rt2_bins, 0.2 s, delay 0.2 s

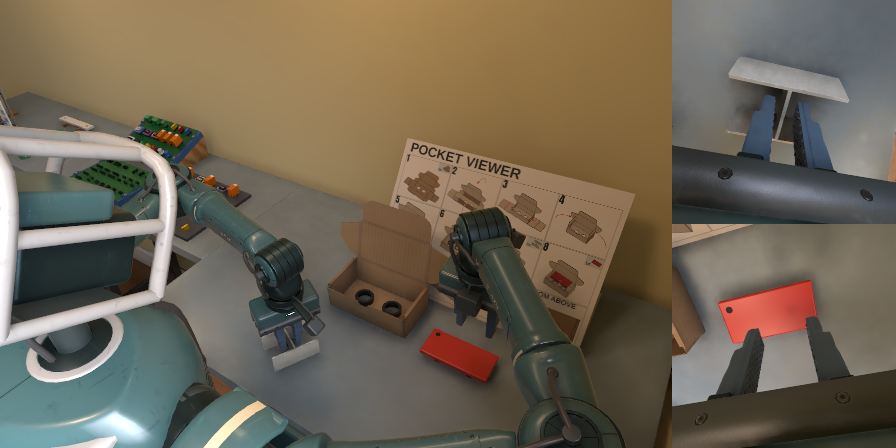R 485 -292 111, 14 0 -99, 1 -100 0, 40. L 334 -5 34, 6 11 -99, -89 46 0, 18. Base. Camera -78 -476 744, 62 51 -60, 59 -80 -7

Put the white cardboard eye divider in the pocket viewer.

0 128 128 128 128 128 128 163 128 128 128 128 129 128 233 128 128 128
